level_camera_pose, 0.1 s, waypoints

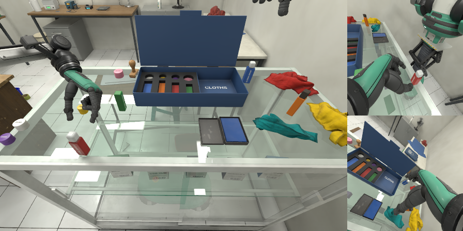R 198 67 394, 0 100 0, 0 0 100, 96, tips 15 -12 123, 21 106 124, 4 106 125, -13 107 122, -28 104 102. L -260 321 307, -9 70 -71, -99 1 13, 34, tips 15 -13 124, 15 -80 125, 6 -44 75, -10 -41 66, -22 -39 60. Base. Head 0 44. Camera 414, 0 71 70, 100 0 0
R550517349500600500500500600096t500500500i500500500m500500500r500500500l500500500 L435580327491570429401501513034t500500500i500500500m500500500r500500500l500500500 B500500500 E500500

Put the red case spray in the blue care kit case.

R550517348500600500500500600096 L434584323491570429401501513034m500500499l501500500 E500498
